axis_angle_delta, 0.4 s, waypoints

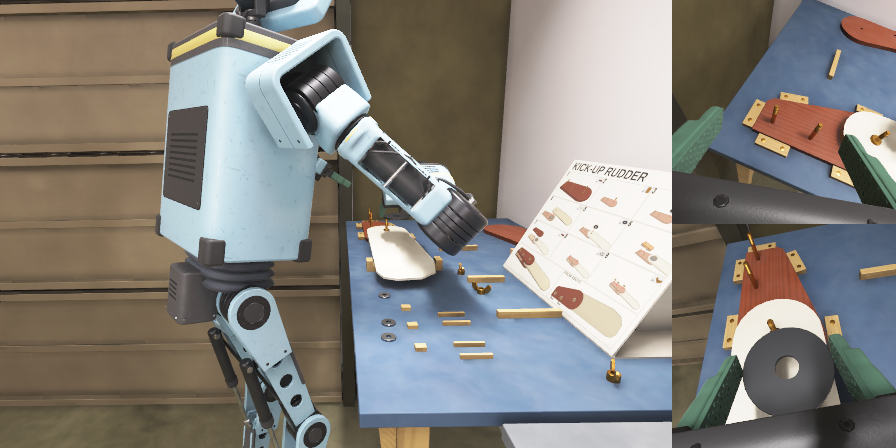R 433 -58 102, 41 67 -61, 85 -53 0, 78. L 450 216 167, 75 -35 -57, -42 -91 0, 104. Base. Camera -444 -898 348, 60 77 -23, 79 -61 -2

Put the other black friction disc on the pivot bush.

right position: 1.8 5.3 -0.8; rotation: -0.79 -0.26 -0.55 0.1; gripper: 6.0
left position: 0.0 0.0 0.0; gripper: 10.4
base: 0.0 0.0 0.0
